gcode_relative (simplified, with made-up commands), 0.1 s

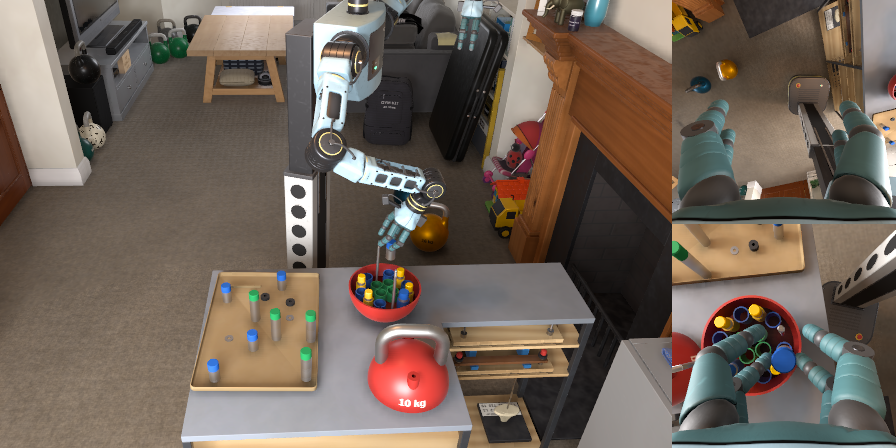R 266 -379 203, -47 -10 -87, -21 98 0, 38, tips 19 -27 131, 19 27 131, -19 19 132, -19 -20 132. L 367 272 606, 0 0 -100, 0 -100 0, 112, tips 19 66 131, 19 -66 131, -19 -66 131, -19 66 131. Base. Camera 504 -1710 1158, -24 80 -56, 96 30 2

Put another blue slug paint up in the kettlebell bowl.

T1 G91 G1 X0.1 Y-0.5 Z-10.0 A0.2 B0.0 C1.6 S37.4
